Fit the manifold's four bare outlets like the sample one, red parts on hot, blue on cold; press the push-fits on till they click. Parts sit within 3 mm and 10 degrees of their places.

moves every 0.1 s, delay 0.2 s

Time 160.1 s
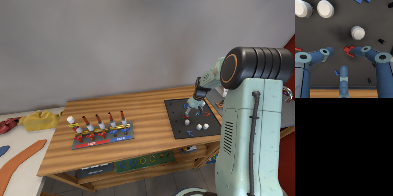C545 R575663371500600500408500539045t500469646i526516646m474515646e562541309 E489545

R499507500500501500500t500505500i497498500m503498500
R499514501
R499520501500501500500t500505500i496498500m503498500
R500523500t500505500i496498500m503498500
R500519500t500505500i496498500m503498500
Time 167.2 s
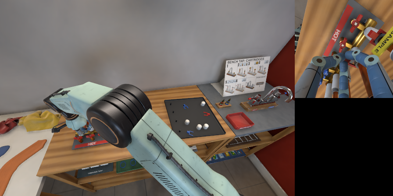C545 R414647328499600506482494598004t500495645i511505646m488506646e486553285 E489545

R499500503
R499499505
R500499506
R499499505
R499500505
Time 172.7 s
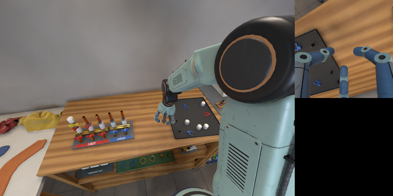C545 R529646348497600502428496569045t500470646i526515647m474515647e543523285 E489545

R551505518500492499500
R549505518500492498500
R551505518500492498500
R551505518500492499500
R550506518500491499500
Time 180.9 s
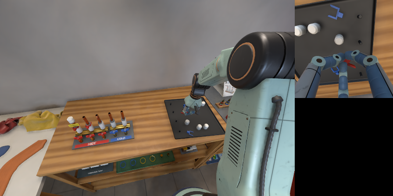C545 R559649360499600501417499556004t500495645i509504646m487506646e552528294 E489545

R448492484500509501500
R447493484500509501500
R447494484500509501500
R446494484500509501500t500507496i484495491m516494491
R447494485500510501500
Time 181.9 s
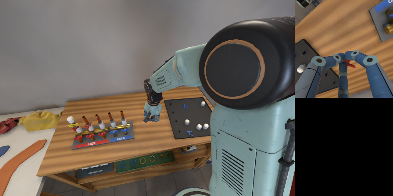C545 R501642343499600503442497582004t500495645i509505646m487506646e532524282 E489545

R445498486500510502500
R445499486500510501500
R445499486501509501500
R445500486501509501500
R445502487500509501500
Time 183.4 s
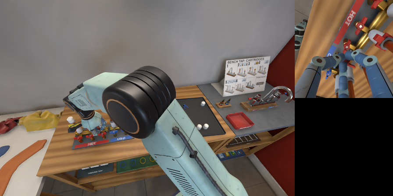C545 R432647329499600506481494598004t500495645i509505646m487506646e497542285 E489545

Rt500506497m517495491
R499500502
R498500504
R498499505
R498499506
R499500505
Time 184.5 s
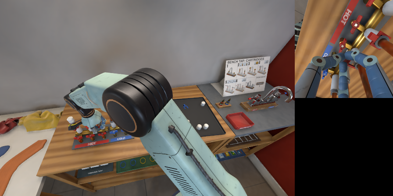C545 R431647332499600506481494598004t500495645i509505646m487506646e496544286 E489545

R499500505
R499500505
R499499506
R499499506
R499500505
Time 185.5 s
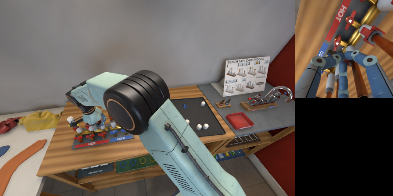C545 R430647336499600506481494598004t500495645i509504646m487506646e495546288 E489545

hold
hold
Rt500503499i491497496m509497496
Rt500499500i499500500m501500500
Rt500498500i502501500m498501500
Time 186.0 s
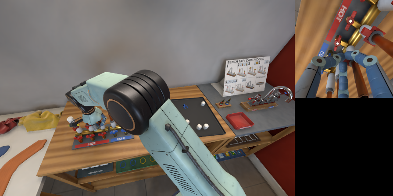C545 R430647336499600506481494598004t500495645i509504646m487506646e495546288 E489545

Rt500496500i503502500m497502500
Rt500488500i507505499m493505499
Ri507505500m493506500
Rt500491501i505504500m496503500
Rm502500501
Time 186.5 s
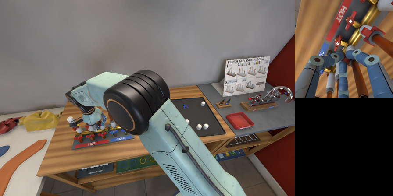C545 R430647336499600506481494598013t500489646i513506646m483508646e495546288 E489545

R501498497
R503496492
R505490486
R505484480
R504485480
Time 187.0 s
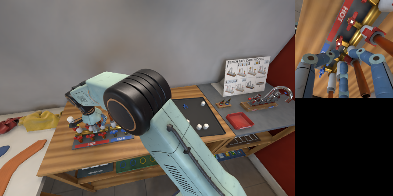C545 R431646333499600506481494598024t500481647i518510646m482510647e497543286 E489545

R503492485500500500500
R502497491
hold
hold
hold
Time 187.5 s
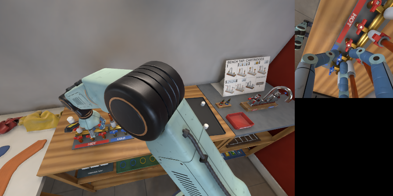C545 R433641325498600506481494598024t500481647i518510646m482510647e500538282 E489545

R506500501500503500500t500489500i509505500m491505500
R514501502500506500500
R527501503500511500500
R536501504500516500500
R542501505499519500500
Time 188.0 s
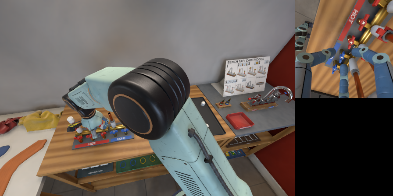C545 R439641326499600506490494599042t500471647i525515646m475514647e503536282 E489545

R543502506499520500500
R543503506499520499500
R544503506499520499500
R543503505500520499500
R544503505500520499500
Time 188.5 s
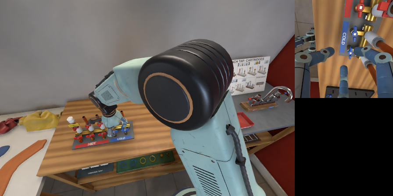C545 R462642329500600505526496596045t500470647i527515647m474515647e515529281 E489545

R544503506500520500500
R544503506499519500500
R544503505499519500500
R543503506500520499500
R543504506500520499500
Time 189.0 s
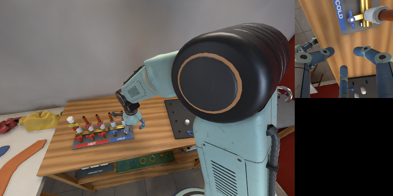C545 R486644332501600503560497580045t500470647i527515647m474515647e527524280 E489545

R544504505500520500500
R544505505500520500500
R543505505499519500500
R544505506499520500500
R543505506500520499500
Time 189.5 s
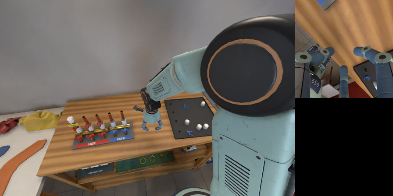C545 R510647335501600501585498552045t500470647i527515647m474515647e536522280 E489545

R543506506500519499500
R543507506500519500500
R543508505500520500500
R543508505500520500500
R543509506500520499500
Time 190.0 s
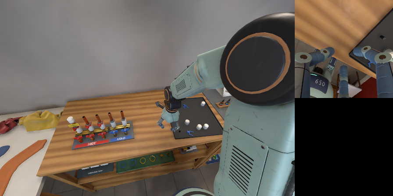C545 R532650338501600500598499521045t500470647i527515647m474515647e542522282 E489545

R542510506500520499500
R540512505500519500500
R540514505500518500500
R534516504500517499500
R527517503500515499500
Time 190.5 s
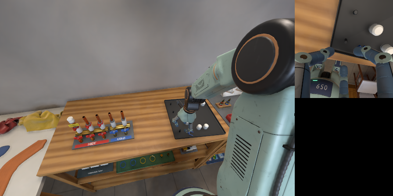C545 R557656342500600500598500480045t500470647i527515647m474515647e552525289 E489545

R516515502501510500500
R507511501501506500500
hold
R500501500
hold
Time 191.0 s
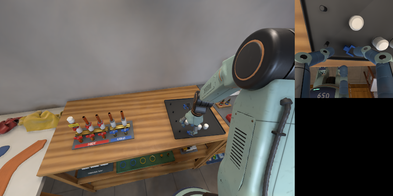C545 R565663343499600500593501464045t500470647i527515647m474515647e556529295 E489545

hold
R499507501t500505500i496498500m505497500
R499514501500501499500
R499520501t500505500i496498500
R499522501t500505500i496498500m505497500
R500519500t500505500i496498500m505497500
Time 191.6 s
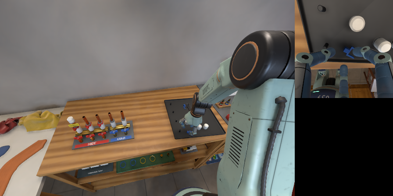C545 R565667343501600500593500463037t500474647i524514647m477513647e556532299 E489545

R500512500t500505500i496497500m505497500
R500506500t500505500i496497500m505497500
Rt500505500i496497500m505497500
Rt500505500i496498500m505497500
Rt500505500i496498500m505497500
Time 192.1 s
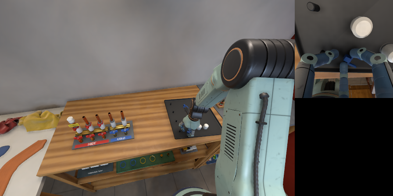C545 R565674343501600500593500463023t500481647i518510647m484509647e557535303 E489545

Rt500505500i496498500m505497500
Rt500505500i496498500m505497500
Rt500505500i499500500m501499499
Rt500505500m501500499
Rt500505500
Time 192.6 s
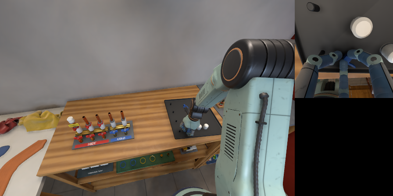C545 R565674343501600500593500463011t500489647i515508647m489506648e557535303 E489545

Rt500505500
Rt500502498i494497497m506497497
Rt500505496i488493494m511494494
Rt500509494i483490491m516491490
Ri485492492
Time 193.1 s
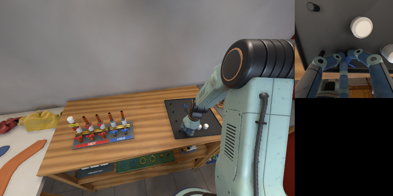C545 R565674343501600500593500463006t500494646i514508647m489505647e557535303 E489545

Rt500509495m515494491
hold
R500499500
R499494499500498500500t500508495
R496487499500494500500
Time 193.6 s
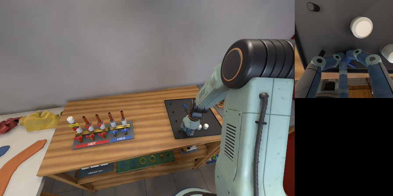C545 R565674343501600500593500463004t500495645i513506646m490504646e557535303 E489545

R486480498500488500500
R475476495499483500500
R467476494499480500500
R463479494500479500500
R461482494500479500500
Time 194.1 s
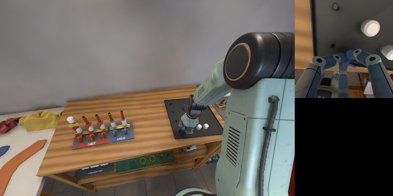C545 R557665342501600500599499483004t500495645i513506646m490504646e551528294 E489545

R460484493499479500500
R460486493499479500500
R459487493500478500500
R459487494500479500500i485494492
R459488494500479500500
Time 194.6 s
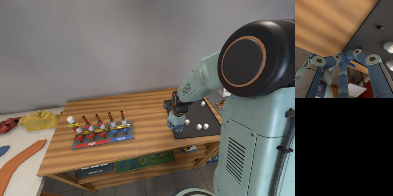C545 R535656338502600500597498523004t500495645i513506646m490504646e542523285 E489545

R458489494500479500500
R458490494500479500500
R458490494500479500500
R458491494500479501500
R457492494499478501500
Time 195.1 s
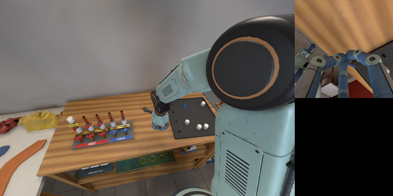C545 R512649334503600502580496559004t500495645i513506646m490504646e535522281 E489545

R457493495499478500500
R457493496500479500500
R457493495500479501500
R456494495500478501500
R457495496500479500500
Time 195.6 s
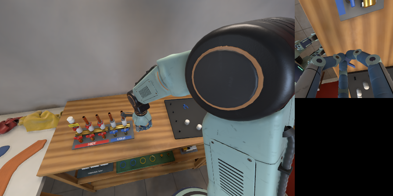C545 R488645331503600503550496587004t500495645i513506646m490504646e526524280 E489545

R457496497501479500500
R456497498501479501500
R457500499500479501500
R458502501500479501500t500507496i484493491m516494491
R463506503500481501500
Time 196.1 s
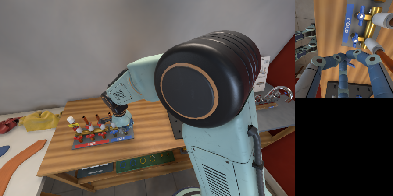C545 R464643329502600505512495599004t500495645i513506646m490504646e515529281 E489545

R471508505500484501500
R482509506501489501500
R492508505501494501500
R498504503500497500500
R500501502500499500500
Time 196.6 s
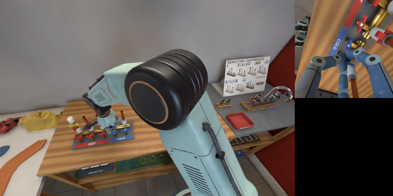C545 R449646331500600506483494598004t500495645i513506646m490504646e507535285 E489545

hold
hold
hold
R500500502500498501500
R499500504500496501500
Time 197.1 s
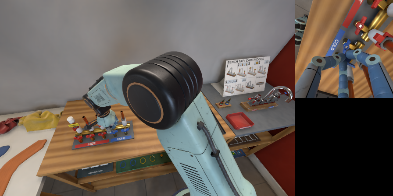C545 R449647332499600506481494598004t500495645i513506646m490504646e506536285 E489545

R499499506500495501500
R500499506
R500500504500499501500
R499501503
R500503501
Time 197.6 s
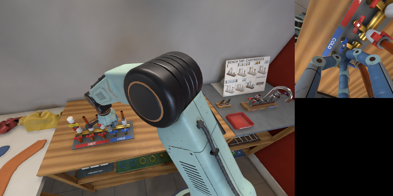C545 R448647335497600506475494597004t500495645i513506646m490504646e507536286 E489545

R500503501
hold
R500500502
R499500504
R499500505
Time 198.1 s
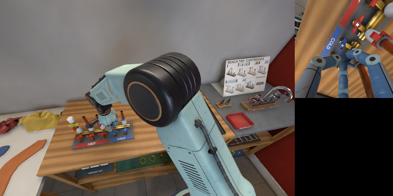C545 R448648335497600506475494597004t500495645i513506646m490504646e506537287 E489545

R499499506
R498499507i483495491m516496492
R498500509
R501501498
hold
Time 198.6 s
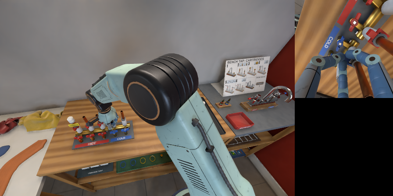C545 R447647338497600506475494597004t500494645i513506646m490503646e506538288 E489545

hold
hold
hold
hold
R500499498
